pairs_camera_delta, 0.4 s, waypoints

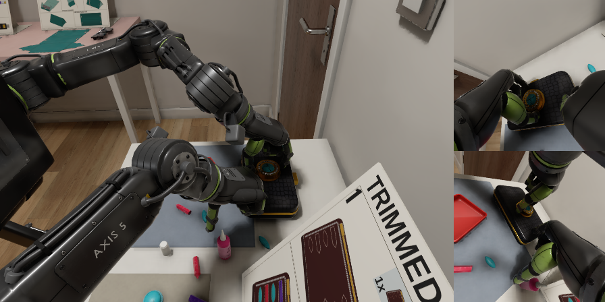R 20 113 519, 8 75 66, 85 -40 35, 73, tips 15 -12 123, 15 108 123, 6 43 75, -10 40 66, -21 39 60. L 88 34 589, 6 75 66, -98 18 -12, 33, tips 13 -13 124, 15 -79 125, 7 -43 65, -9 -40 58, -22 -41 53. Base. Camera 475, -5 -75 -66

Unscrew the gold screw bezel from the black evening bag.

R: position x=-1 y=+5 z=+4 rotation rx=-0.8 ry=-0.9 rz=+0.8 grip=-2 thumb thumb_x=+0 thumb_y=+0 thumb_z=+0 index index_x=+1 index_y=+0 index_z=-1 middle middle_x=+0 middle_y=+0 middle_z=+0 ring ring_x=+0 ring_y=+0 ring_z=+0 little little_x=+0 little_y=+0 little_z=+0 | L: position x=+1 y=-1 z=+0 rotation rx=+2.3 ry=+34.7 rz=+29.9 grip=+1 thumb thumb_x=+0 thumb_y=+0 thumb_z=+0 index index_x=+0 index_y=+0 index_z=+0 middle middle_x=+0 middle_y=+0 middle_z=+5 ring ring_x=+0 ring_y=+0 ring_z=+3 little little_x=+1 little_y=+2 little_z=+3 | base forward=+0 left=+0 turn_left=+0.0
